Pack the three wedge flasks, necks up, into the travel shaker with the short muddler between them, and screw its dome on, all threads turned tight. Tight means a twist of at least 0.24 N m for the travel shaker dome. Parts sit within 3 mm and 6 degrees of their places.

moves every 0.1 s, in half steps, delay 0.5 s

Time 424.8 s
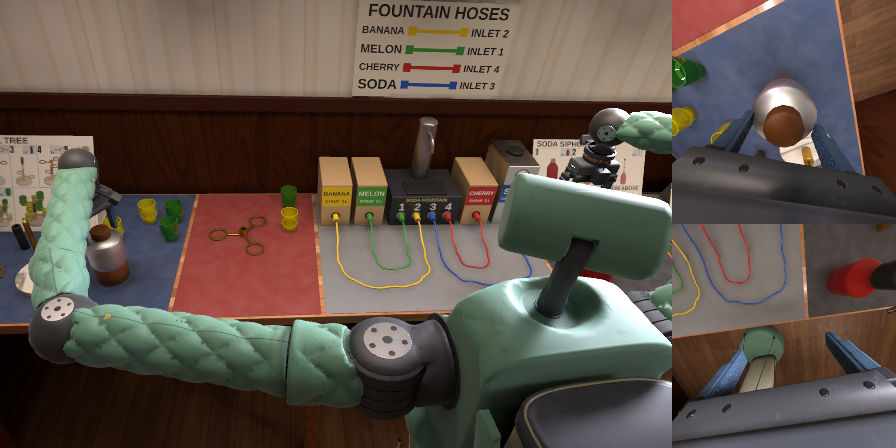C538 R666675500500600500599500516110e761600417 L352716503500600500449500414080e394669383

L555430467500448500500
L563452461500458500500
L555468467499472499500
L538480478499484499500
L521492490
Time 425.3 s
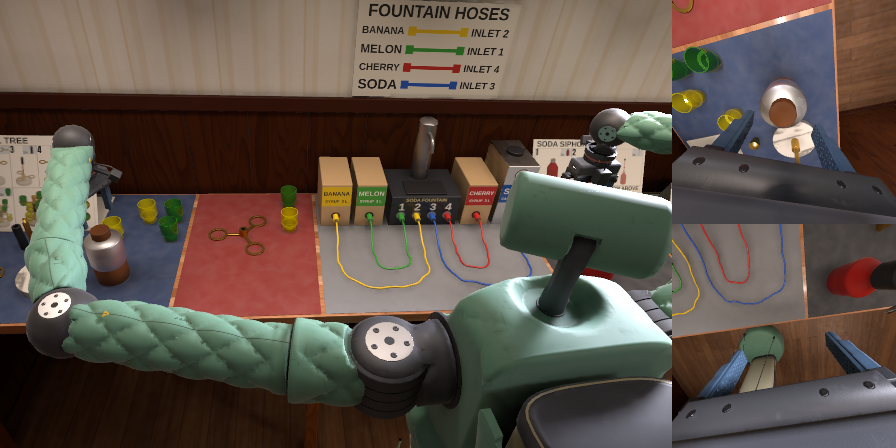C538 R666676500500600500599500516110e760599417 L356697501500600501473501404080e394665382

hold
hold
hold
hold
hold
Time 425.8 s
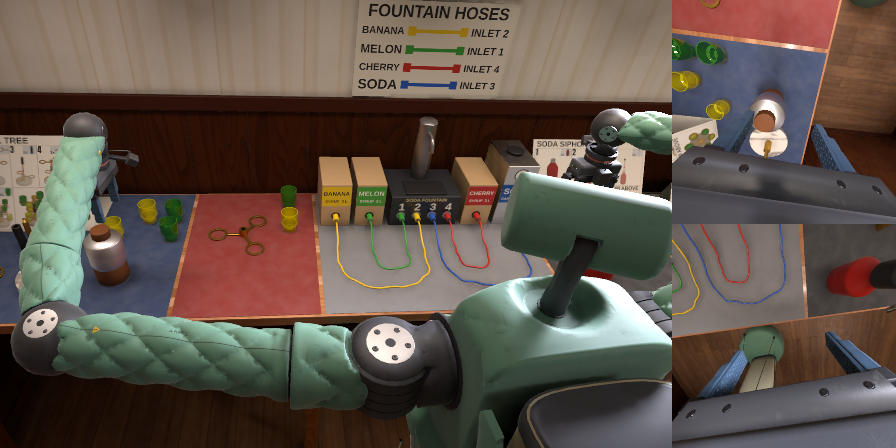C538 R666675499500600500599500516110e760599417 L367690494500600500497500400080e393665374

hold
hold
hold
hold
hold
